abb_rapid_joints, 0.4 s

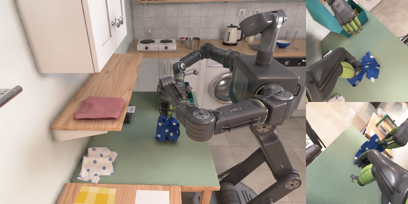R joints 83 72 -93 120 111 -56 -50, 351 -204 970, 0 0 -100, 1 100 0, 36, tips 15 22 124, 21 72 126, 4 72 125, -12 72 121, -27 74 109. L joints 88 24 -86 97 96 -70 -18, 431 -5 1011, 0 21 -98, -1 98 21, 0, tips 13 -41 124, 22 -51 126, 1 -51 126, -12 -47 121, -27 -49 109. Torso joints 461. Base. Camera 463 883 1625, 5 -86 -51, -100 -4 -3
T_ROB_R: MoveAbsJ [83.1,71.8,-92.8,120.5,111.1,-56.1,-50.3], vmax, fine, tool0;
T_ROB_R: g_MoveTo 35.5;
T_ROB_R: Set_thumb [15.1,21.6,124.4];
T_ROB_R: Set_index [20.9,72.2,125.7];
T_ROB_R: Set_middle [4.0,71.9,125.4];
T_ROB_R: Set_ring [-12.3,72.4,121.2];
T_ROB_R: Set_little [-27.2,74.2,109.1];
T_ROB_L: MoveAbsJ [87.8,24.2,-86.0,97.1,95.8,-69.6,-17.8], vmax, fine, tool0;
T_ROB_L: g_MoveTo 0.0;
T_ROB_L: Set_thumb [13.4,-40.9,123.8];
T_ROB_L: Set_index [22.0,-51.2,126.0];
T_ROB_L: Set_middle [1.3,-50.8,125.6];
T_ROB_L: Set_ring [-12.5,-47.1,121.3];
T_ROB_L: Set_little [-27.5,-48.8,109.3];
Set_torso [460.8];
Set_base [0.0,0.0,0.0];

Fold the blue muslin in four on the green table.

T_ROB_R: MoveAbsJ [85.4,71.8,-95.4,120.5,111.7,-55.5,-50.6], vmax, fine, tool0;
T_ROB_R: g_MoveTo 35.2;
T_ROB_R: Set_thumb [15.1,21.7,124.4];
T_ROB_R: Set_index [20.9,71.7,125.4];
T_ROB_R: Set_middle [4.0,71.8,125.6];
T_ROB_R: Set_ring [-12.3,72.6,121.2];
T_ROB_R: Set_little [-27.1,74.3,109.1];
T_ROB_L: MoveAbsJ [89.1,23.8,-91.3,96.5,94.4,-72.0,-17.8], vmax, fine, tool0;
T_ROB_L: Set_thumb [20.5,-77.3,102.3];
T_ROB_L: Set_index [17.9,-26.9,113.9];
T_ROB_L: Set_middle [4.7,-39.6,119.4];
T_ROB_L: Set_ring [-12.4,-47.0,122.1];
T_ROB_L: Set_little [-27.5,-48.7,109.3];
Set_base [-0.1,-0.1,0.0];
